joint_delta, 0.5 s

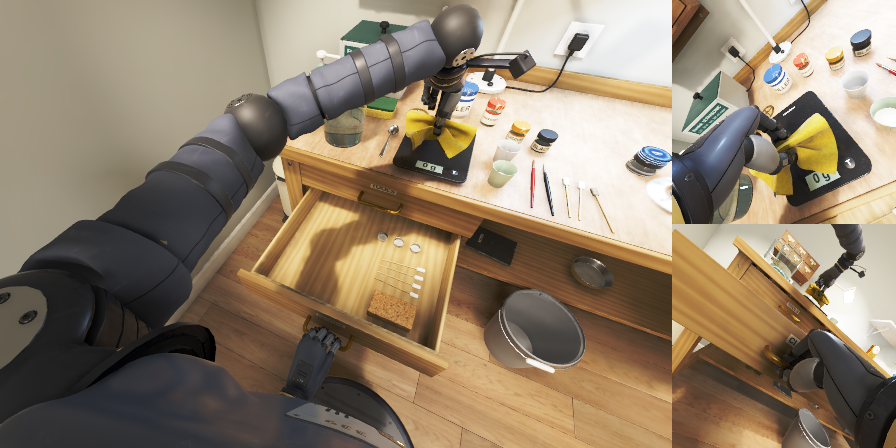R joints -1 -4 -92 80 -82 -91 97, 264 136 21, 71 0 -71, 71 1 71, 0, tips 15 47 122, 21 52 126, 4 46 123, -12 47 120, -28 57 109. L joints 84 13 -67 70 48 -84 49, 693 40 341, 1 0 -100, -100 2 -1, 5, tips 15 -33 124, 24 -52 125, 6 -53 126, -10 -41 65, -22 -39 59. Torso joints 581. Camera 119 30 672, 56 25 -79, 41 -91 0

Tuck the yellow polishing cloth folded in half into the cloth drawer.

R499500500503499498498500t503521490i498479491m501495498r500500500l500497499 L465659517809531391612495t500497499i499500499m500502499l500500500 T499
